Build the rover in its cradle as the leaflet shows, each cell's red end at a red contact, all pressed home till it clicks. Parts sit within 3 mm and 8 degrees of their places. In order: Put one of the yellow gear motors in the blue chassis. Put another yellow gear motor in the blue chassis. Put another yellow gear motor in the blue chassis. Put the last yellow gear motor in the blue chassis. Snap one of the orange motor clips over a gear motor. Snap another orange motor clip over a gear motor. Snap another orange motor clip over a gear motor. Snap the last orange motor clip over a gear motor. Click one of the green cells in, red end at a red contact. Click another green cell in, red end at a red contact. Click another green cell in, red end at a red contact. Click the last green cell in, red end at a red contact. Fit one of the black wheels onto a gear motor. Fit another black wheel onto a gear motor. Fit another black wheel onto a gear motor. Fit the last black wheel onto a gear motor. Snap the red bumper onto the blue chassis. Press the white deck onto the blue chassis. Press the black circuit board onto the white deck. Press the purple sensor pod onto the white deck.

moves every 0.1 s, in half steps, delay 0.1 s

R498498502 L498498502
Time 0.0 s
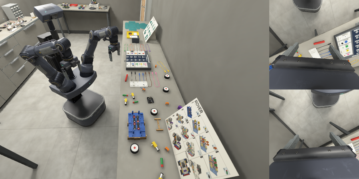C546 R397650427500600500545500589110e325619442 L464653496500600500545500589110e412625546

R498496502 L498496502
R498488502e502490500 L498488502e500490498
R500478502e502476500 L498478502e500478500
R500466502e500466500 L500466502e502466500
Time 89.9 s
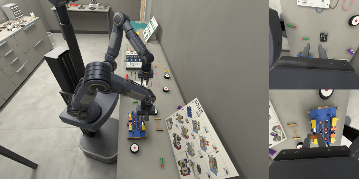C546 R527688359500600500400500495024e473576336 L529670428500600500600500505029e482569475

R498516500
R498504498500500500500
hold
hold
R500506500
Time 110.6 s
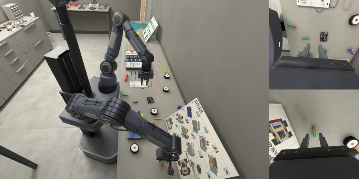C546 R554705301500600500400500504034e490603315 L529670428500600500600500504029e482568474

R498538500
R498518500
hold
hold
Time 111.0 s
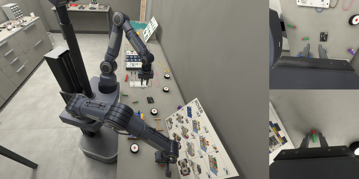C546 R554714301500600500400500505034e493608315 L529670428500600500600500504029e482568474

R500498500500500500466
hold
hold
hold
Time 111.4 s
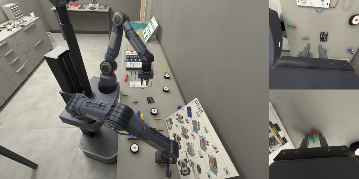C546 R555714301500600500400500505034e493608315 L529670428500600500600500504029e482568474

hold
hold
hold
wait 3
R498484500
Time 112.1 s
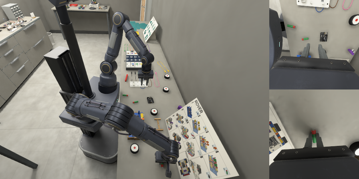C546 R555714301500600500400500505013e493608315 L529670428500600500600500504029e482568474

R496466502
R494440508
R487422519500498500500
R471426544
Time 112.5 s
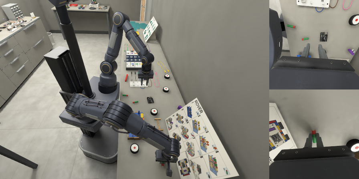C546 R554707301500600500400500505013e491603315 L529670428500600500600500504029e482568474

R452444571502496502500
R443456589
R439466593500496500500
R439470591500496500500
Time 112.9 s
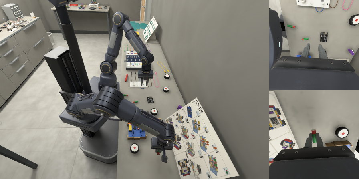C546 R546694314500600500400500502013e482589321 L529670428500600500600500504029e482568474

R439470593500496500500e460450540
R441472591500496500500e462458540
R439470595502496502500e460460536
R439470593502496502500
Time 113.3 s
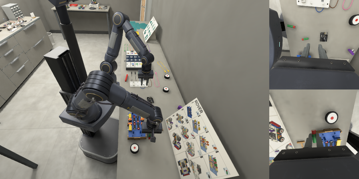C546 R533688334501600499400501499013e473578329 L529670428500600500600500504029e482568474

R439478591500496500500
R448508575500496500500
R463536556
R480546531502498502500
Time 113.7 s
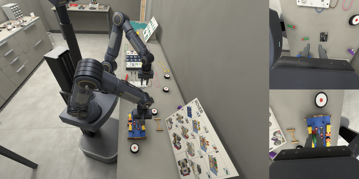C546 R521685352501600500400501497013e466572335 L529670428500600500600500504029e482568474

R493534510
R498518500
hold
hold
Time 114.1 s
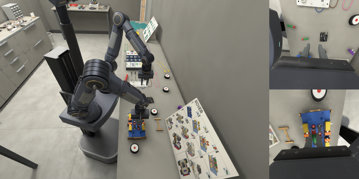C546 R519693356500600500400500496013e471574337 L529670428500600500600500504029e482568474

hold
R498504500496500498500
R498512498494500498500
R498522496490498499500
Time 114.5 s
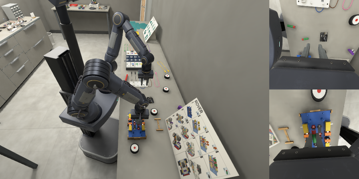C546 R519694356501600499400501496013e471574338 L529670428500600500600500504029e482568474

R498528496486498499500
R500524498486498499500
R498518498490500499500
R498514498
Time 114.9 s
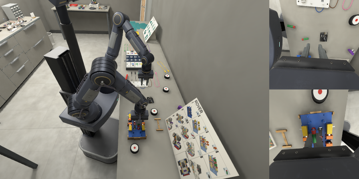C546 R519699356501600490400500494013e476576344 L529670428500600500600500504029e482568474

R498514500
R498508504
R498502506
R498504504502498500500
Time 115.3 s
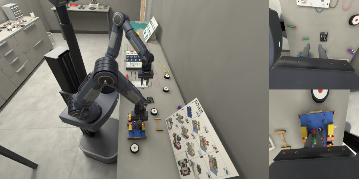C546 R519701356501599489400500495013e478577346 L529670428500600500600500504029e482568474

R498510502504500500500
R498514500512500501500
R498516500516500501500
R498520500514500501500
